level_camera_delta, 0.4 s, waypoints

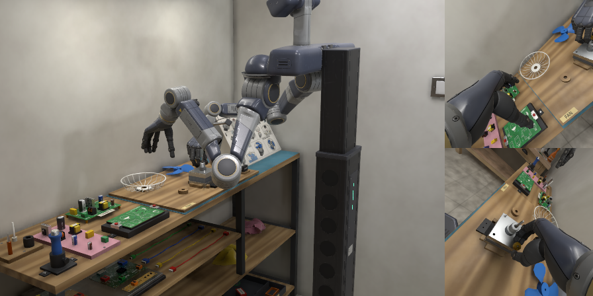R -99 567 1991, 1 100 2, -56 2 -83, 20, tips 15 29 124, 24 64 125, 6 64 125, -10 41 63, -22 39 58. L -220 435 1691, 0 100 0, 71 0 -70, 96, tips 15 9 124, 21 -102 125, 4 -102 125, -12 -103 122, -27 -100 105. Base. Camera 1476, 0 24 97, 100 2 0

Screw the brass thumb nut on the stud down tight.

R499500499499524501480t503523493i498490497m500489496r500500499l501499498 L500500500500500500499t500500500i500499500m500500500r500500500l500498500 B500500500
